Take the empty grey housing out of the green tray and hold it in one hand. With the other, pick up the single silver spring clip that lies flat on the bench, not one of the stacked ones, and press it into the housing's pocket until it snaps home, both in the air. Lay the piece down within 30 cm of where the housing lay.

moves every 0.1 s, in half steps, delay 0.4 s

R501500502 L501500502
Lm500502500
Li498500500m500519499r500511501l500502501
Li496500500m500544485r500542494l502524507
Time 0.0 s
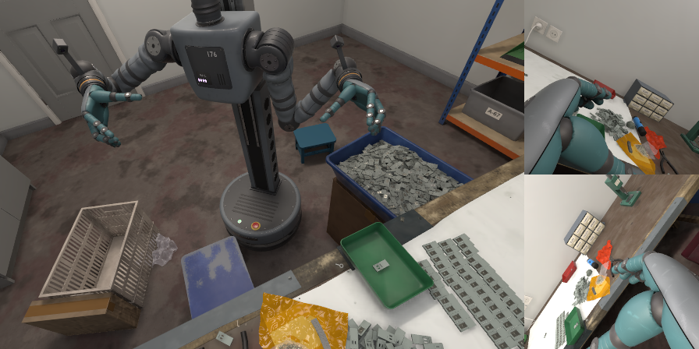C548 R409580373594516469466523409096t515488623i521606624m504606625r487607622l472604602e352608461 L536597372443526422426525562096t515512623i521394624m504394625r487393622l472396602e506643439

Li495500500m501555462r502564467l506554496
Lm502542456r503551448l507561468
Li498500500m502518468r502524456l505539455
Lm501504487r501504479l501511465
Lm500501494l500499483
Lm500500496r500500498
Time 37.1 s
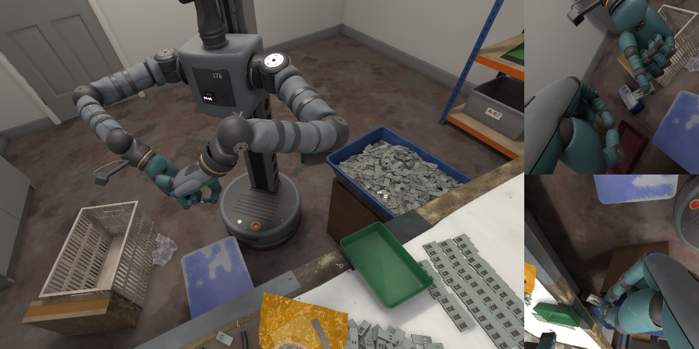C548 R439627350591506459496600505000t515540624i516554626m506545563r490543556l478542551e356593422 L449618335494599489599504488000t518465606i519446607m507455564r490458557l478459552e525600365

hold
L502500500500500502500
hold
hold
hold
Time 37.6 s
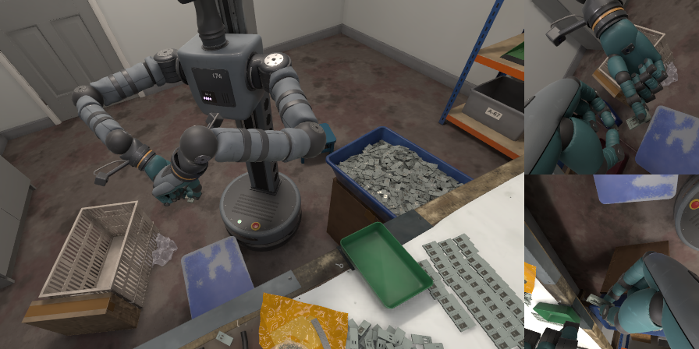C548 R439627351591506459496600505000t515540624i516554626m506545563r490543556l478542551e356593422 L440619341501600500597499475000t518465606i519446607m507455564r490458557l478459552e513599361

hold
L501500502
hold
L501500502
Rt503512496
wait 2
L490504514
L482508524
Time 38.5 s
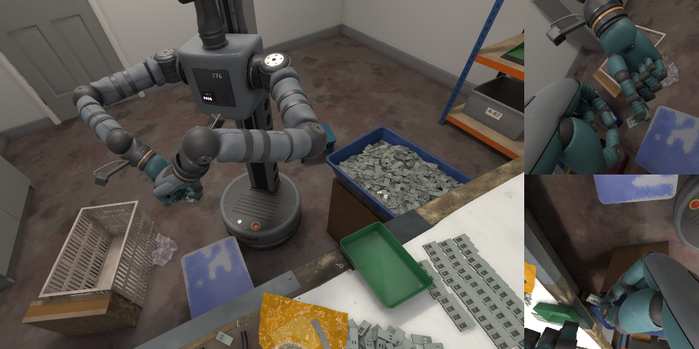C548 R439627351591506459496600505000t515540624i516554626m506545563r490543556l478542551e356593422 L441620340500600500597500475000t518465606i519446607m507455564r490458557l478459552e514600361

L487506520
hold
hold
hold
L501512506501500496500
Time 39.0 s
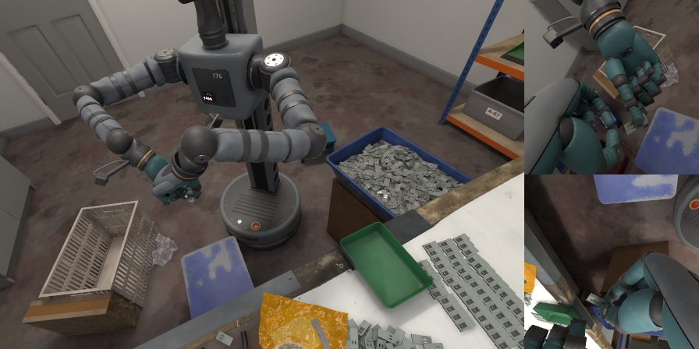C548 R439627351591506459496600505000t516540624i516554626m506545563r490543556l478542551e356593422 L439621343500600500597500475000t518465606i519446607m507455564r490458557l478459552e513600361

L501524513501500494500
L501524513501500496500
L502518507500500498500
L501514504500500498500
L501510502
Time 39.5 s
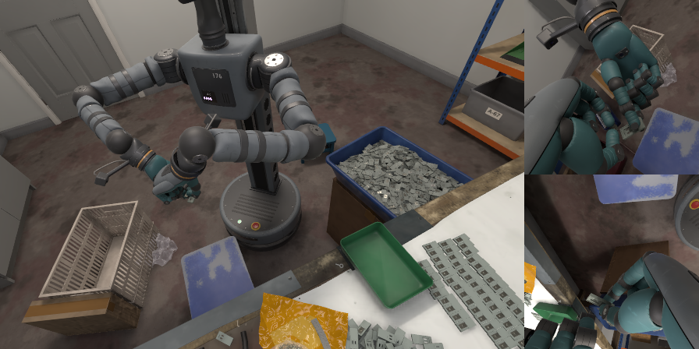C548 R439627351591506459496600505000t516540624i516554626m506545563r490543556l478542551e356593422 L438623344502600500597498475000t518465606i519446607m507455564r490458557l478459552e513601361

hold
hold
hold
L499502504
L499504506
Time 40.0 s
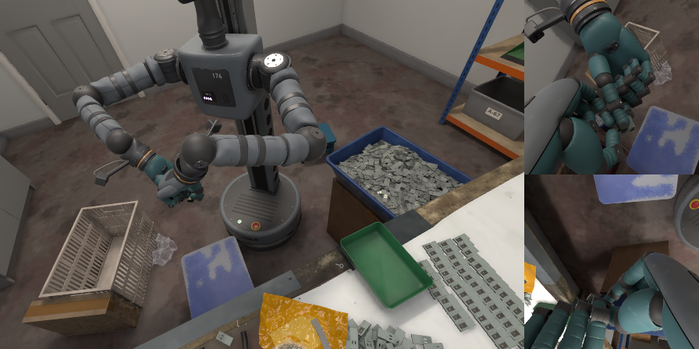C548 R439627351591506459496600505000t516540624i516554626m506545563r490543556l478542551e356593422 L439627345504600501597497475000t518465606i519446607m507455564r490458557l478459552e514603362

hold
L501500502t499497498i500502499
Lt500499500i500501500
Lt500501500i500499500
Lt501502500
Lt501503500i500497500
Lt500503500i499497500
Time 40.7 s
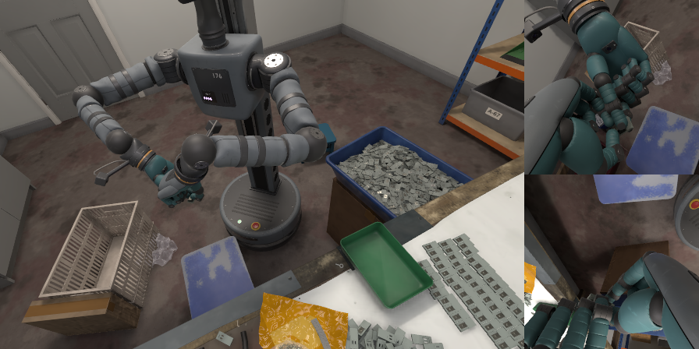C548 R439627351591506459496600505000t516540624i516554626m506545563r490543556l478542551e356593422 L439628346504600501597497475000t517465606i519446607m507455564r490458557l478459552e514604362

Li500496500
Li500496500m500501504r500501503l500501502
L500498502i500497500m500500506r501503503l501503503
L500494502m500500506r500501506l500501505
L500486502i499499500m500500506
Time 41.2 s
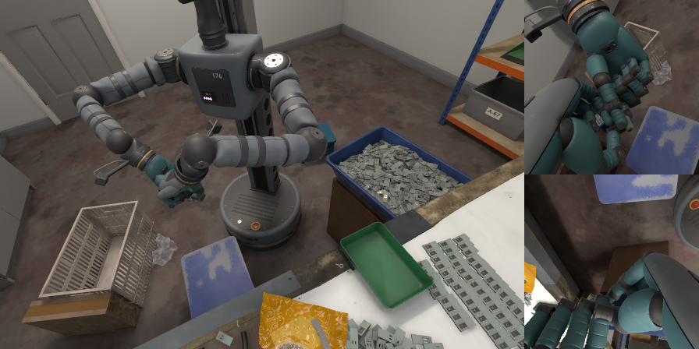C548 R439627351591506459496600505000t516540624i516554626m506545563r490543556l478542551e356593422 L439628346504600501597497475002t518467606i519443607m507455564r490458557l478459552e514604362

L500480498t500499500l500500503
L499476494r500500502e491484496
L498476493r500500502l501500502e489482495
Rt501512496 L498480493500502500500r500500502e488488497
Le492494498
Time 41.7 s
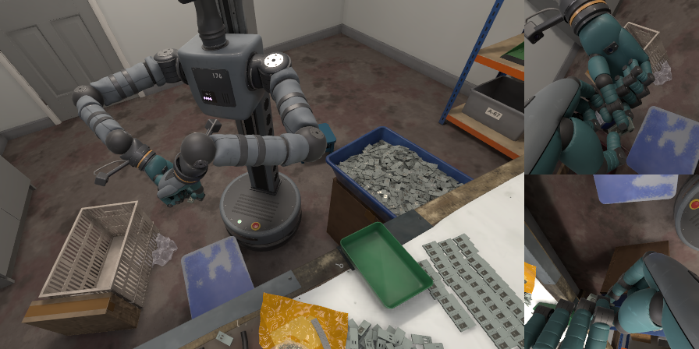C548 R439627351591506459496600505000t516540624i516554626m506545563r490543556l478542551e356593422 L439626346504600501597497475005t518468606i518439607m507456571r490460563l478461557e514603362

hold
hold
hold
L519496496501500506500
L539496491503500513500
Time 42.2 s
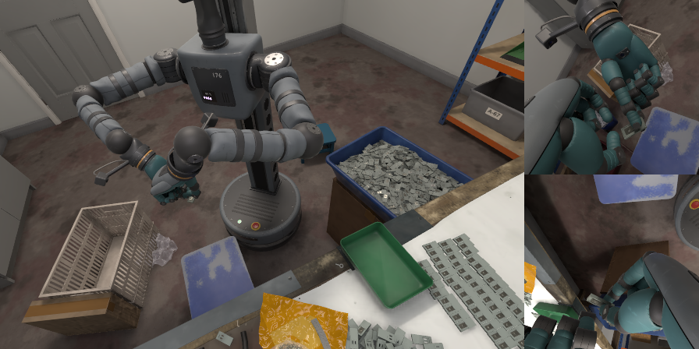C548 R439627351591506459496600505000t515540624i516554626m506545563r490543556l478542551e356593422 L438621344503600501597497474004t518467606i518439608m507456574r490460566l479461559e512599361

L552498488506500518500
L555496486507500522500
L552496488507500522500
L548498489506500520500
L539498491503500513500
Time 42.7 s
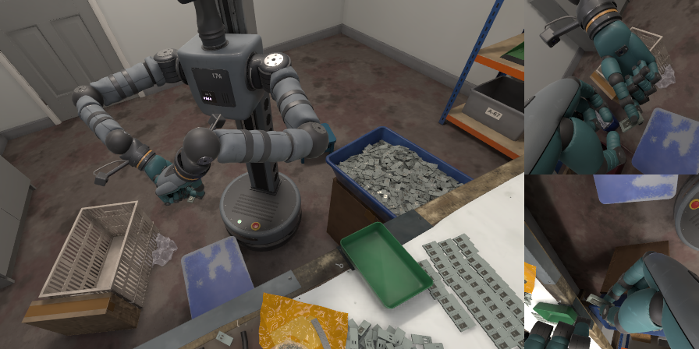C548 R439627351591506459496600505000t515540624i516554626m506545563r490543556l478542551e356593422 L442621342499600502597502475004t518467606i518439608m507456574r490460566l479461559e516601362

L528498494502500509500
L515498499
hold
hold
hold
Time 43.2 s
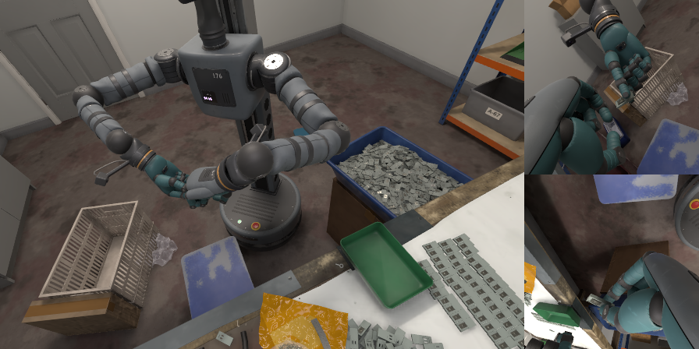C548 R439627351591506459496600505000t515540624i516554626m506545563r490543556l478542551e356593422 L455620339480598507595521475004t518467606i518439608m507456574r490460566l479461559e529605368

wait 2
Lt500503504i499496506
Lt500515514i497482515
Lt499531518i496466517
Lt500536513i499466510
Lt499530503i501475500
Lt498517498
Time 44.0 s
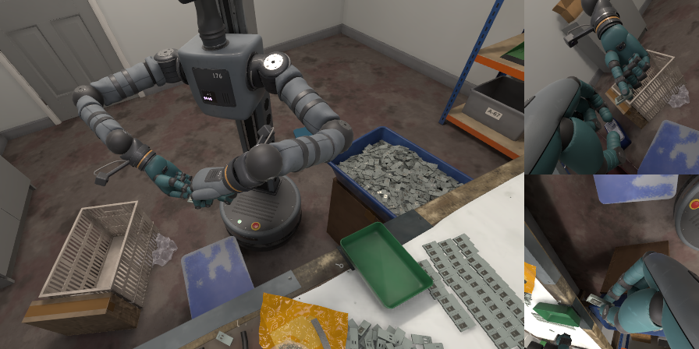C548 R439627351591506459496600505000t515540624i516554626m506545563r490543556l478542551e356593422 L457620339479597507594523475005t518468607i518438609m507456574r490460566l479461559e530605369

hold
hold
hold
R500498502499500498500 L498500501501500504500t500497501i500502500
R500498502498500493500 L497500503503500511500t500492501i500507500
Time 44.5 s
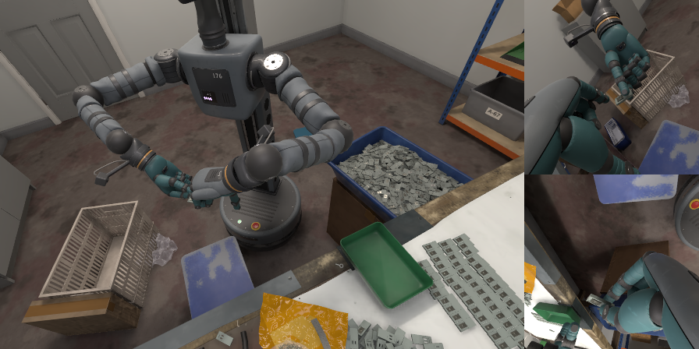C548 R439627351591506459496600505000t515540624i516554626m506545563r490543556l478542551e356593422 L457620339479597507594523475067t516510624i515398625m507456574r490460566l479461559e530605369

R500498502498500489500 L497498505505500515500t500489501i500510500
R500496502497500487500 L497498505504500519500t500488500
R500496502495500486500 L499498504506500520500t500488500i500508499
R499498504495500486500 L499498504506500520500t500487500i500511500
R500498502495500486500 L499498504506500520500t500486500i500512500
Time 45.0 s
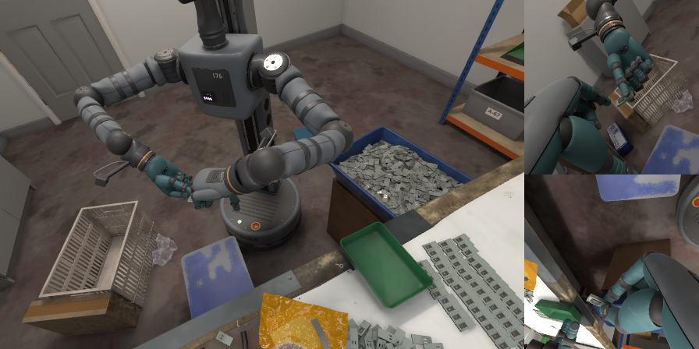C548 R439627350591502459499600505000t515540624i516554626m506545563r490543556l478542551e355594422 L456620339473596509593528476061t515507624i516405626m507456574r490460566l479461559e531606369

R500496502495500486500 L501500504506500520500t500488500i500512500e510512511
R500496502497500487500 L501500504504500519500t500489500i500512500
R500498502497500487500 L501498504504500519500t500491500i500512500
R500498502495500486500 L499498504506500520500t500491500i500511500
R500496502495500488500 L499500504506500518500t500491500i500506500
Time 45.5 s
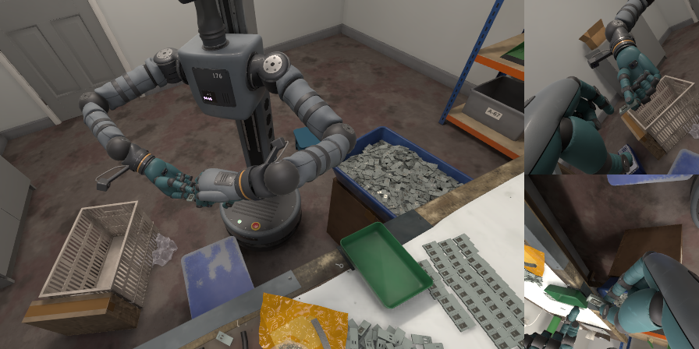C548 R439626350591489459512599501000t515540624i516554626m506545563r490543556l478542551e354600425 L455619340456589513586546477033t515487624i516421626m507456574r490460566l479461559e533611372

R497498503497500489500 L499500504506500520500t500501500
R497498503497500489500 L501500504506498520500t500496499i500507498m500500499r500500498l500500499
R500496502496500491500 L501500504506500520500t500497500i500501500m500500501r500500501l500501500
L499498504506500520500r500500501l500500501
R501498502499498498500 L497500503506500520500t500497501r500500501l500500501
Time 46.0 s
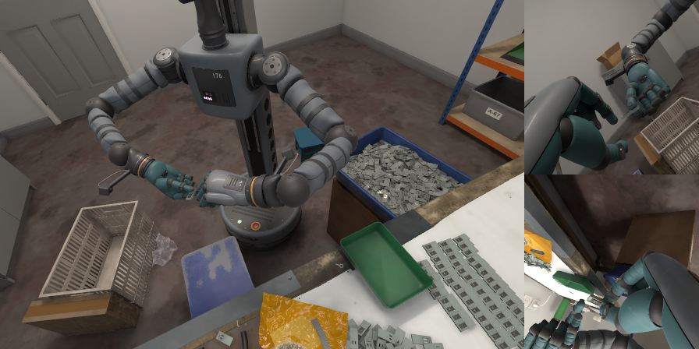C548 R439624350589477460524597498000t515540624i516554626m506545563r490543556l478542551e354606427 L455619340440578517576562480012t515473624i516436626m507456574r490460566l479461559e536615375

L499500504504500519500t500497499i500503499m500500499r500500499l500499500
L497500505504500519500t500498500i499500500m499500500r500500499
L497502505506500520500l501500500
L497502505506500518500r500500501e482532508
L495502505506500518500i500499500e473540510
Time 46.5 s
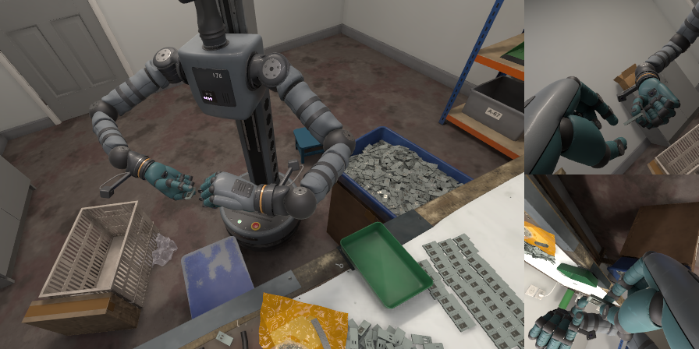C548 R439624350587471461530595496000t515540624i516554626m506545563r490543556l478542551e355610428 L454619341426564520562577484008t515470625i516437626m507456575r490460566l478461560e536621378

L492502506506500520500e469542511
L490504508506500520500e468540513
L484506508505500515500e469534511
L479506509503500511500e471526508
L479506509501500506500e478518505
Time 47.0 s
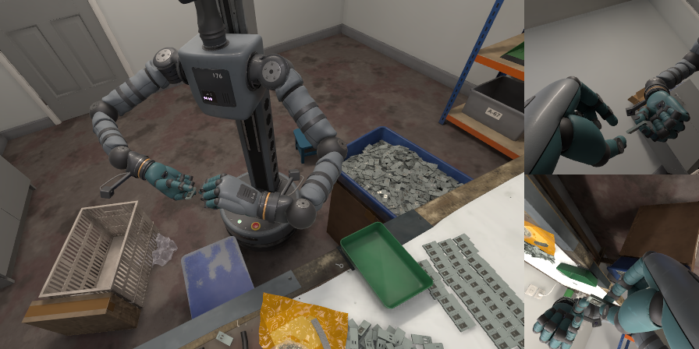C548 R439624350587471461530595496000t515540624i516554626m506545563r490543556l478542551e355610428 L453619341415548523547588488006t515469624i515438625m506456574r490460566l479461560e532629381

L481506510e485508503
hold
L497500503
hold
hold
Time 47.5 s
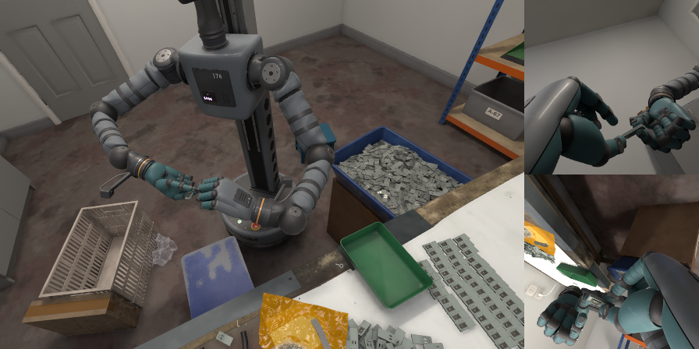C548 R439624350587471461530595496000t515540624i516554626m506545563r490543556l478542551e355610428 L448620343410537524536593491006t515469624i516438625m506456575r490460566l479461560e525637384

L488502507500500502500
L477508511499498504500
L475510510
L479508509
L484504506
L488502505
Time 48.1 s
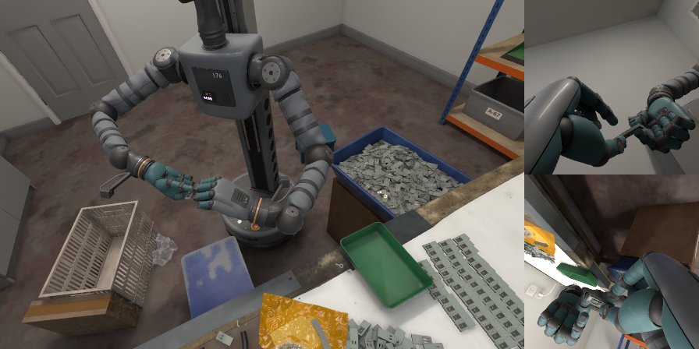C548 R439624350587471461530595496000t515540624i516554626m506545563r490543556l478542551e355610428 L446620344410537524536593490006t515469624i516438625m506456575r490460566l479461560e524638384

L493502502
L497502503
hold
Lt500497500i500503500
Lt499495500i500505500
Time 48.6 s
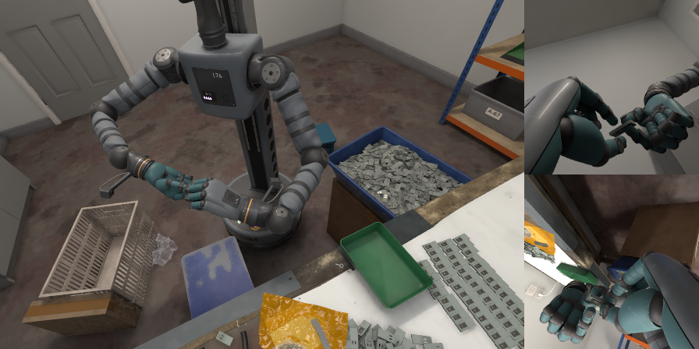C548 R439624350587471461530595496000t515540624i516554626m506545563r490543556l478542551e355610428 L441622345410536523535593490006t515469624i516438625m506456575r490460566l479461560e521640385

Lt499495500
Lt500495500i501505500
Lt500495500i500505500
Lt500495500i500505500
Li500502500
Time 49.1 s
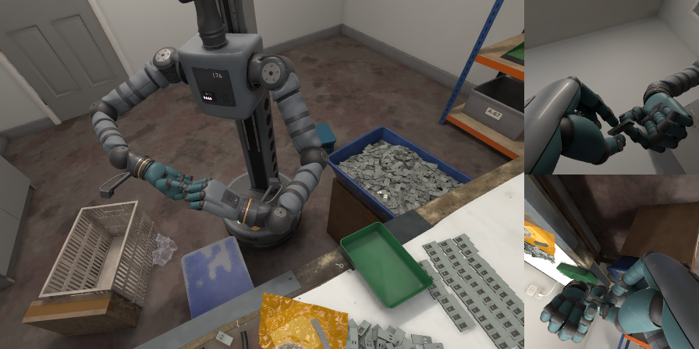C548 R439624350587471461530595496000t515540624i516554626m506545563r490543556l478542551e355610428 L441623345410536523535593490001t515465625i516441626m506456575r490460566l479461560e521640385

Lt501489496i502511496m501500499r500500499l500500499
Lt503475488i505525487m501500497r500500497l500500497
Lt505463478i508537476
Lt506460475i509539473m500500497r500500497l501500497
Lm500500497r500500497l501499497
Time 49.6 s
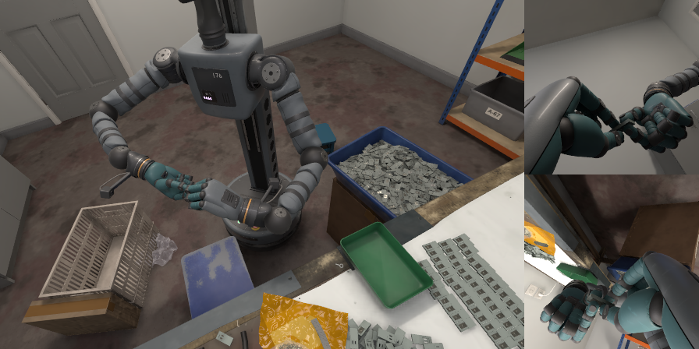C548 R439624350587471461530595496000t515540624i516554626m506545563r490543556l478542551e355610428 L441623345410536523535593490000t515461625i516444626m506456574r490460566l479461560e521640385

Li509539473m500500497r500500497
Lm500500497r500500497l500500498
Lm500500497r500500497l500500498
Lt506465479i508537476m500500497l500500498
Lt505472486i506530483m500500497r500499497l500499498
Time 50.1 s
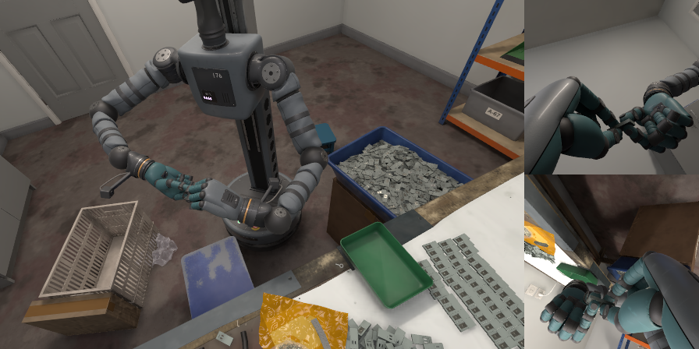C548 R439624350587471461530595496000t515540624i516554626m506545563r490543556l478542551e355610428 L441623345410536523535593490000t515458623i517447625m507456570r490460562l479460555e521640385

Rt502508497i502491496 Lt504478490i505525488m500500497l500499498
Rt501503499i501497499 Lt504481492i504521490m500500497
Rt500499500i500501500 Lt503484493i503518492m500499498r500499499l500499499
Rt500498500 Lt503485494i503516493
Rt500498500i499501500 Lt502487495i502515494r499498499
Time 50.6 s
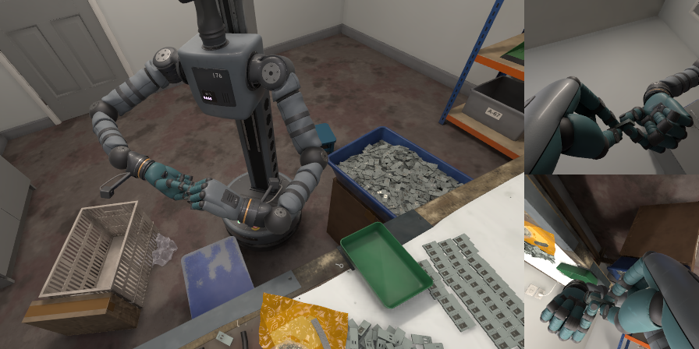C548 R439624350587471461530595496000t515540624i516554626m506545563r490543556l478542551e355610428 L441623345410536523535593490000t515458623i517447625m507456565r490460558l479460552e521640385

Rt500497500i499501499 Lt501488496i500514494
Rt500494500i499506499m500500502r500499501l500499501 Lt502489496
Ri499507499m500501504r500499502l501497503 Li502513495
Rt500496500m500499507r500498506l501497504 Li502512496
Ri500502500m500500504r500499504l501499505 Li502511496
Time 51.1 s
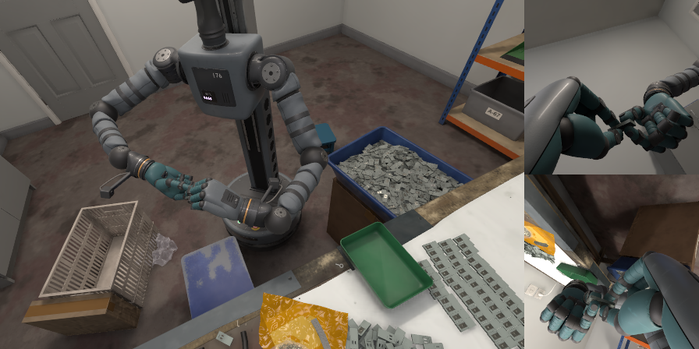C548 R439624350587471461530595496000t515538624i516556626m506545563r490543556l478542551e355610428 L441623345410536523535593490000t515459624i517446625m507455563r490458556l478458551e521640385

R497500503t501496500i500502500m500498505l500500504 L504498501t502489496
R487506509m500499504r500498503l500500502 L520496494502496499500
R476512515t500497500m500499504r500498503l500500502 L538494487503490497500
R464518520r500499503 L547496483510484492500
R455520524500500500500l501500502 L546496480517478488500e554484517
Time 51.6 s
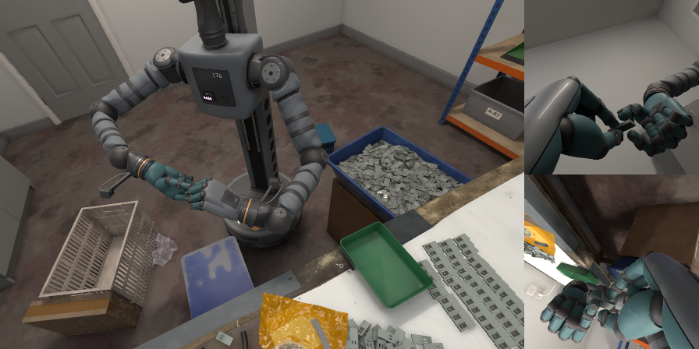C548 R438624350587471461530595496006t515533624i515563625m506544569r490541561l478539556e355610428 L441623345410536523535593490000t515460624i516446626m507455563r490457556l478458551e521640385

R453522524r500501501 L543496482520476484500
R460520521r500501501 L542496481522476485500
R470514515r500501501l500500501 L540498481522476485500
R479508509 L540498481520476484500
R490504506r500500501 L540498481520474484500
